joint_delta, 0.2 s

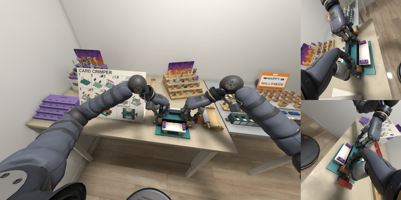R joints 66 37 -55 98 98 -84 -42, 494 -97 113, 0 0 -100, -12 99 0, 17, tips 15 30 124, 24 63 125, 7 61 124, -10 40 60, -21 39 54. L joints 59 35 -51 116 68 -82 9, 476 53 113, -1 1 -100, -52 85 1, 17, tips 14 -31 123, 24 -63 125, 6 -62 124, -10 -40 61, -21 -40 55. Torso joints 652. Base. Camera 132 21 521, 72 18 -67, 25 -97 0

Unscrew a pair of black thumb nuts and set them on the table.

R537422481373575348229485t500512497i499493498m499496498r500500499l500500499 L503466470564313391827485t503488496i499506498m500505498r500500499l500501499 B500500500
